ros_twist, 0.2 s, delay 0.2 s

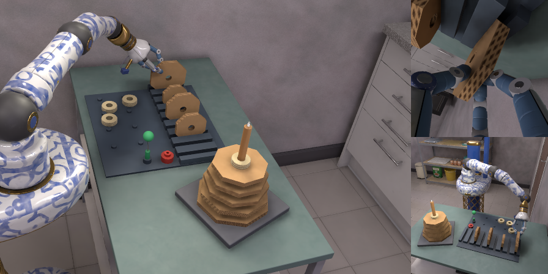R 601 519 117, 71 -5 -71, 7 100 0, 10, tips 0 -20 147, 5 6 146, -9 6 144. Base. Camera 43 -947 1091, 37 68 -63, 91 -39 11

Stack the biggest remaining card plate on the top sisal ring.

twist: {linear: {x: 0.000, y: -0.002, z: 0.094}, angular: {x: -0.02, y: 0.00, z: 0.00}}
gripper: {position: 0.000}
thumb: {thumb_x: 0.000, thumb_y: 0.000, thumb_z: 0.000}
index: {index_x: 0.002, index_y: -0.005, index_z: 0.004}
middle: {middle_x: -0.006, middle_y: 0.000, middle_z: 0.004}
cmd_vel: {linear: {x: 0.000, y: 0.000}, angular: {z: 0.00}}
